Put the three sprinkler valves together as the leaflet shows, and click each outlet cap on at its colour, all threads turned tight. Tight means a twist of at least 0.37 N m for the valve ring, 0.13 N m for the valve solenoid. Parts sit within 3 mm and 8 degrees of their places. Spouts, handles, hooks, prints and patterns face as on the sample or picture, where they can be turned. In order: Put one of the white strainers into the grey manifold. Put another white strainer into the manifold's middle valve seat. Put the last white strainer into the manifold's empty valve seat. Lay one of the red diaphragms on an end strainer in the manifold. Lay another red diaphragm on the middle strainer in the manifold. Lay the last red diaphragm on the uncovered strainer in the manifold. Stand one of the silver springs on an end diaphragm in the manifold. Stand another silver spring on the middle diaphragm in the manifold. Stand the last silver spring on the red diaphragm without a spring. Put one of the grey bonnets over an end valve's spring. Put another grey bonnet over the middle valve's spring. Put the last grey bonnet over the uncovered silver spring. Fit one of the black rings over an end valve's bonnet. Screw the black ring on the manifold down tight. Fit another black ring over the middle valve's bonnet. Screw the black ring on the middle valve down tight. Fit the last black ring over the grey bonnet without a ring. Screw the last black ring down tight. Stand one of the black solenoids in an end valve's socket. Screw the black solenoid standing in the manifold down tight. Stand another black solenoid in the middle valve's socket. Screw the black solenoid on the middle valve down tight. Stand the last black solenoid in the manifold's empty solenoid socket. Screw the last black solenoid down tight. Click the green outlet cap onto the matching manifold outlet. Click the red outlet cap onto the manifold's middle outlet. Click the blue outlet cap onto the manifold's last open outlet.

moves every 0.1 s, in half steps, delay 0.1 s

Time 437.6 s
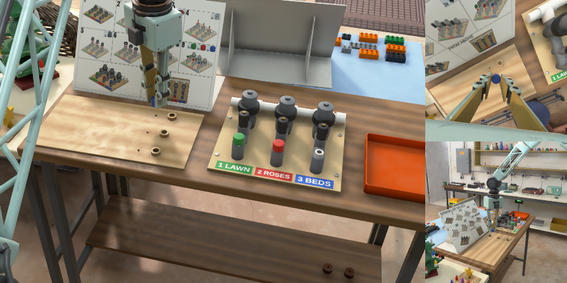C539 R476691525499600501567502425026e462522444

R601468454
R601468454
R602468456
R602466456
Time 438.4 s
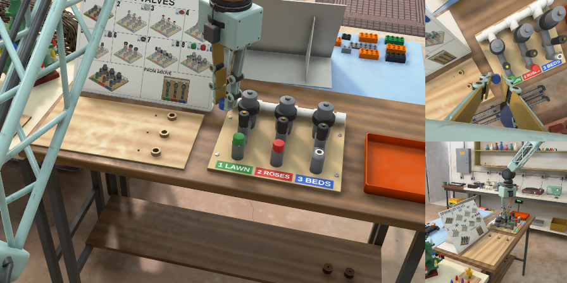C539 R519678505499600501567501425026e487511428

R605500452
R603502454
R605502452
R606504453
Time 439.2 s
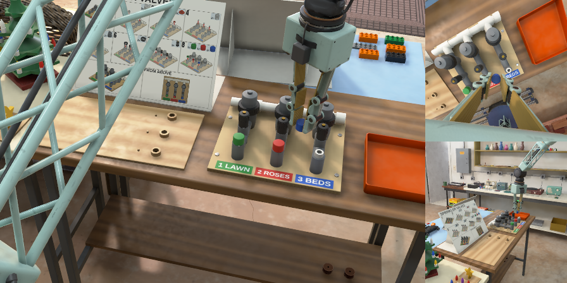C539 R563679486499600500567501425026e513513416

R548538479
R521548490
R504542498
R500530500
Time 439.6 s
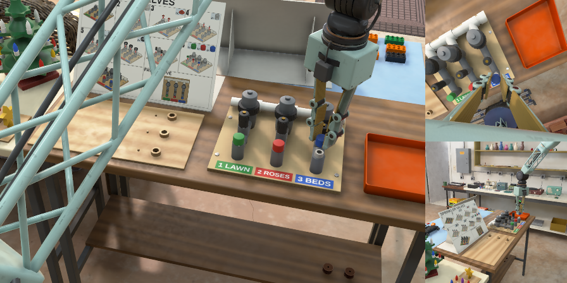C539 R572687481499600500567501425026e521518415

R499514502
hold
hold
hold
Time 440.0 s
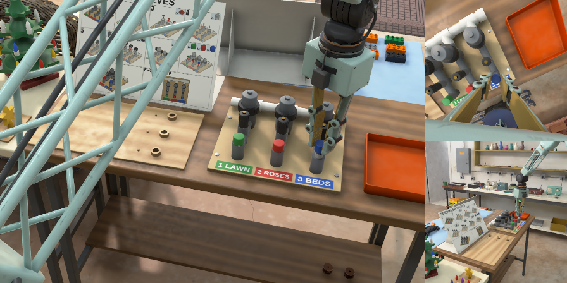C539 R572690481500600500567500425026e522520417

hold
R500504500
R500508500
R500512500
R498512499500502500500
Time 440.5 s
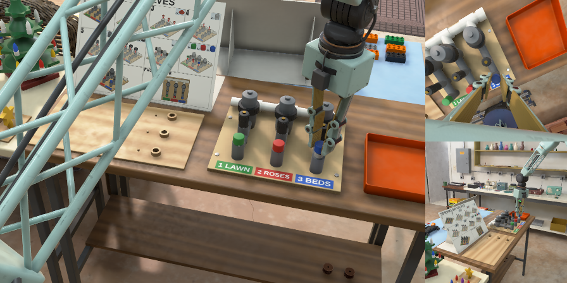C539 R572691482500600500567500425026e522521417

R500512500
R500512500500500500500
R500510500
hold
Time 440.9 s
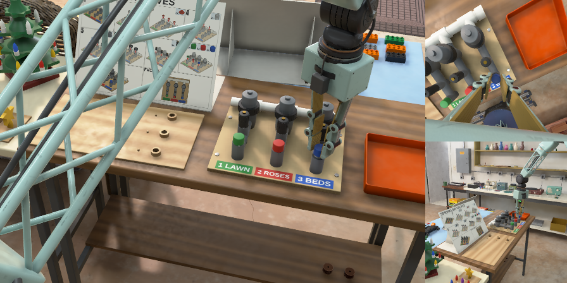C539 R572693482500600500566500425026e522522418

hold
hold
R500508500
R500514500
R500518500
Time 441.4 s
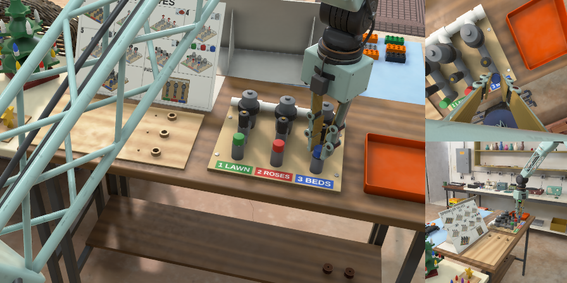C539 R572694481500600500566500425026e523523418

R500518500
R500524500
R500528500
hold
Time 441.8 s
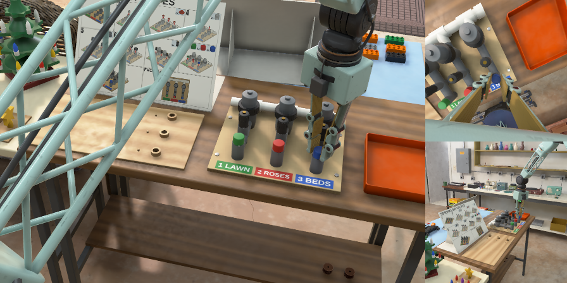C539 R572695481500600500566500425027e523523418

hold
hold
R500512500
R500506500
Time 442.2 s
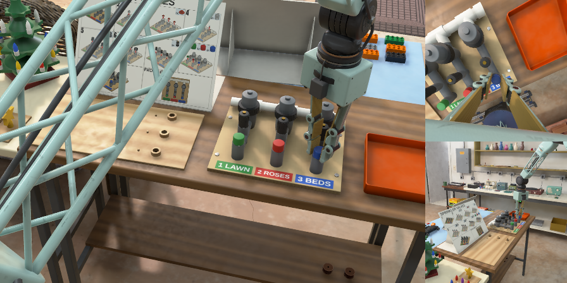C539 R572696482500600500566500425026e523524419

R500500500
R500494500
hold
hold
R500500500
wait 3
R500500500500500500519
hold
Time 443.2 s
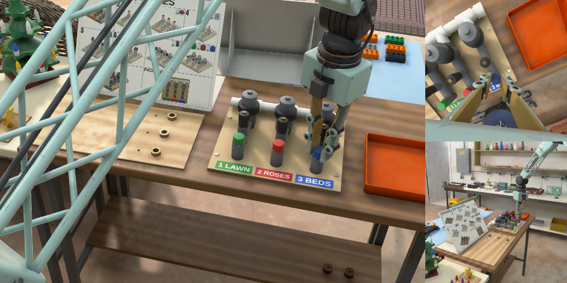C539 R572696482500600500566500425026e523524419

hold
hold
hold
hold
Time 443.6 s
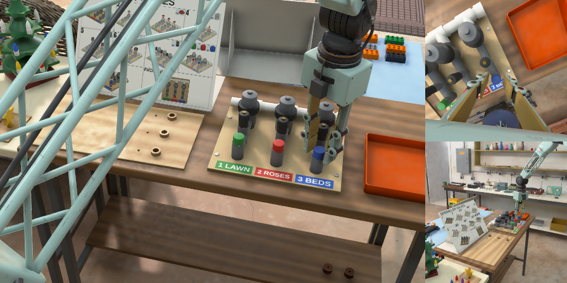C539 R572696482500600500566500425045e523524419

R500494500
R500482500
R498466499
R498446499
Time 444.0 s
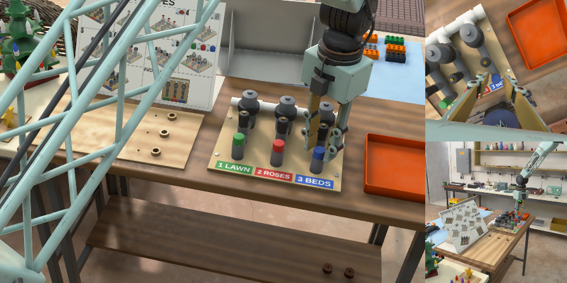C539 R572693482500600500566500425045e523523418

R497428491
R493412474
R487412451
R484422431
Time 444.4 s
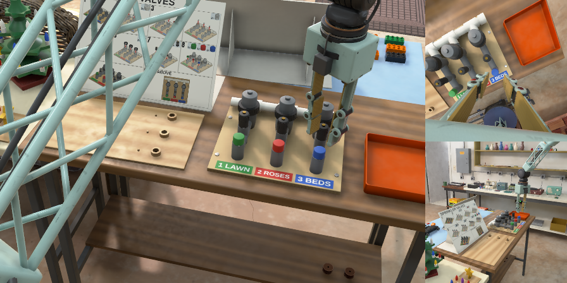C539 R571678478501600501566500425045e519513412

R483436426
R484450431
R486464445
R491478463
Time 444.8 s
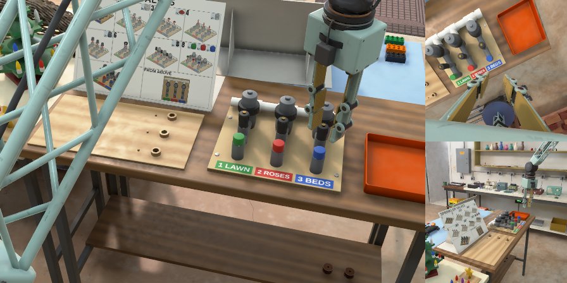C539 R567665464501600502566501425045e513498399

R495488479
hold
R499500497
hold
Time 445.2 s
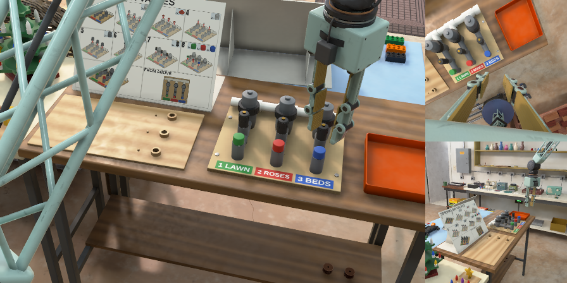C539 R566662460500600501566500425045e512494395

hold
hold
hold
hold
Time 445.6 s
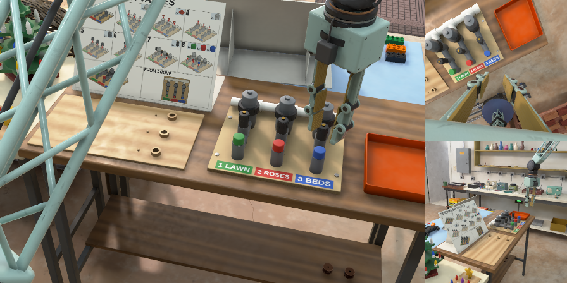C539 R566662460500600500566500425045e512495395

hold
hold
hold
hold
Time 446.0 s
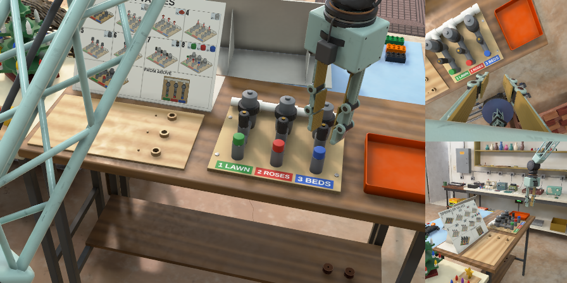C539 R566662460500600500566500425045e512495396

hold
hold
hold
hold
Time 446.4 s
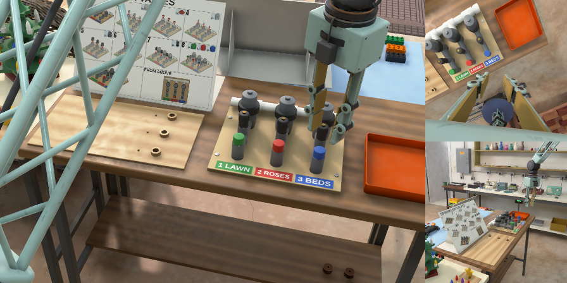C539 R566662460500600500566500425045e512495396

done
